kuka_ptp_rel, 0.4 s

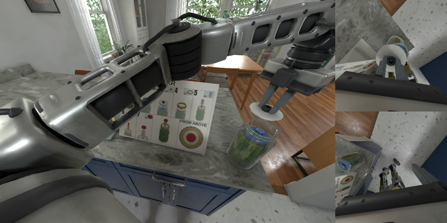R joints 155 68 -123 110 121 -109 70, 330 -331 338, 0 0 -100, -50 -87 0, 110. L joints 105 -10 -86 46 -80 101 -158, 496 -78 258, 0 1 -100, -59 -81 -1, 23. Torso joints 469. Base. Head 31 40. Camera 113 43 461, 65 40 -64, 52 -86 0

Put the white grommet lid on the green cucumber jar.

R: PTP_REL {A1 -0.01, A2 0.10, A3 -0.03, A4 -0.03, A5 -0.07, A6 -0.03, A7 -0.11}
L: PTP_REL {A1 -1.03, A2 -0.85, A3 -0.55, A4 -0.68, A5 -0.65, A6 -1.20, A7 -0.61}
L: GRIP(0.7)
